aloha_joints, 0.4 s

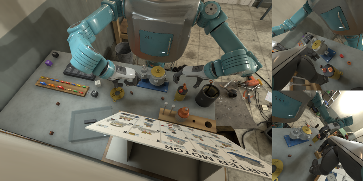R joints 105 17 -68 62 115 -95 -63, 559 -50 193, 0 1 -100, -40 91 1, 19, tips 17 23 107, 17 70 108, 6 44 74. L joints 72 47 -34 109 106 -100 -42, 447 201 143, 0 1 -100, 19 98 1, 68, tips 15 -5 124, 24 -89 126, 6 -89 125. Torso joints 184. Base. Camera 847 83 668, -49 -16 -85, -26 97 -4
[1.251, 0.815, -0.588, 1.905, 1.850, -1.751, -0.728, 0.71, 0.015, -0.005, 0.124, 0.024, -0.089, 0.126, 0.006, -0.089, 0.125, 1.836, 0.290, -1.184, 1.077, 2.001, -1.651, -1.094, 0.20, 0.017, 0.023, 0.107, 0.017, 0.070, 0.108, 0.006, 0.044, 0.074, 0.184, 0.000, 0.000, 0.000]

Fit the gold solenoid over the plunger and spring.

[1.208, 0.825, -0.584, 1.920, 1.835, -1.725, -0.760, 0.71, 0.016, -0.006, 0.124, 0.024, -0.088, 0.126, 0.006, -0.089, 0.125, 1.836, 0.291, -1.184, 1.079, 2.000, -1.650, -1.092, 0.20, 0.017, 0.023, 0.107, 0.016, 0.070, 0.107, 0.006, 0.044, 0.074, 0.184, 0.000, 0.000, 0.000]
